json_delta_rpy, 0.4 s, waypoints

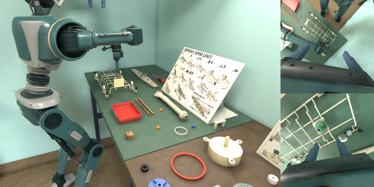R 457 -57 97, 1 0 -100, 67 75 1, 58. L 351 -27 493, 0 2 -100, -1 100 2, 110. Base. Camera -358 -994 466, 68 60 -42, 66 -75 0

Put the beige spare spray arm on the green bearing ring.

{"right": {"position": {"x": 85.9, "y": -52.0, "z": -15.5}, "rotation": {"roll": 0.0, "pitch": 0.1, "yaw": -0.5}}, "left": {"position": {"x": 0.1, "y": 0.0, "z": 0.0}}, "base": {"forward": 0.1, "left": 0.0, "turn_left": 0.0}}
